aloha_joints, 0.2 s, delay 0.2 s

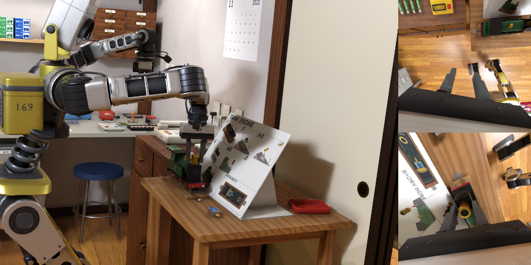R joints 102 22 -112 85 -77 74 166, 489 -89 130, 0 0 -100, -96 29 0, 34. L joints 111 47 -86 103 -71 106 35, 409 200 316, 0 0 -100, -40 -92 0, 39. Torso joints 357. Base. Camera -321 -1549 537, 48 86 -19, 88 -48 7
[1.944, 0.823, -1.500, 1.798, -1.233, 1.842, 0.618, 0.35, 1.783, 0.386, -1.955, 1.485, -1.342, 1.291, 2.895, 0.31, 0.357, 0.000, 0.000, 0.000]

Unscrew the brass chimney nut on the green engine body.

[1.944, 0.822, -1.500, 1.798, -1.233, 1.842, 0.618, 0.35, 1.772, 0.391, -1.939, 1.485, -1.353, 1.301, 2.708, 0.00, 0.357, 0.000, 0.000, 0.000]
